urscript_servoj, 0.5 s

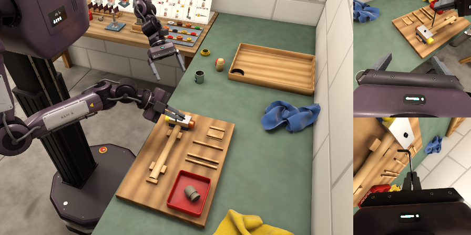R joints 8 22 -63 105 36 -43 69, 487 19 146, 81 25 -54, 21 72 66, 4. L joints 62 92 -122 125 10 -3 -126, 363 243 146, 58 -49 -65, -64 -77 0, 110. Torso joints 814. Base. Camera 715 -612 825, -25 65 -71, 94 35 -1
servoj([0.1469, 0.3905, -1.1043, 1.8276, 0.6236, -0.7434, 1.2049]) # right
rq_move(246) # right
servoj([1.0837, 1.6098, -2.1321, 2.1889, 0.1765, -0.0579, -2.2022]) # left
rq_move(0) # left
set_torso([0.814])
set_base([0.000, 0.000, 0.0000])

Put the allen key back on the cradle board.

servoj([0.3319, 0.4994, -0.9304, 1.8160, -0.2319, -0.8498, 1.1424]) # right
rq_move(254) # right
servoj([1.0834, 1.6108, -2.1324, 2.1879, 0.1767, -0.0558, -2.2025]) # left
